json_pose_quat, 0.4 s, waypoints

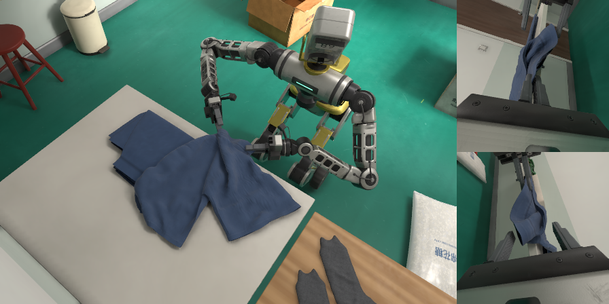R 443 -169 5, 64 77 -5, 8 0 100, 77. L 452 -27 4, 62 -78 -6, -10 0 -99, 5. Base. Camera 1097 340 1052, -46 -33 -82, -60 80 2
{"right": {"position": [0.443, -0.169, 0.005], "rotation": [0.215, 0.265, 0.675, 0.655], "gripper": 0.077}, "left": {"position": [0.452, -0.027, 0.004], "rotation": [0.199, -0.266, 0.679, -0.655], "gripper": 0.005}, "base": [0.000, 0.000, 0.000]}

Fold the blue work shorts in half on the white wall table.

{"right": {"position": [0.416, -0.206, 0.008], "rotation": [0.216, 0.260, 0.673, 0.658]}, "left": {"rotation": [0.195, -0.269, 0.682, -0.652], "gripper": 0.000}, "base": [0.001, 0.000, 0.000]}
